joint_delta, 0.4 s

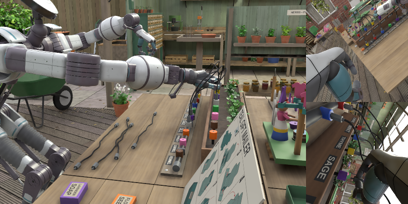R joints 124 21 -100 81 -2 -32 22, 1032 86 165, 95 -16 -27, 20 97 12, 0, tips 22 44 132, 27 70 134, 9 56 78. L joints 148 101 -93 117 91 -73 7, 565 556 236, -1 0 -100, -98 18 1, 10, tips 24 -37 133, 26 -80 135, 8 -54 93. Torso joints 288. Base. Camera 1030 -1326 499, -21 94 -28, 98 22 -1

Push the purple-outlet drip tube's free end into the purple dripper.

R496498501494493504505501t506528484i506474483m500500500 L501500501499501499500499t500500500i500500500m500500500 T499 B500500500
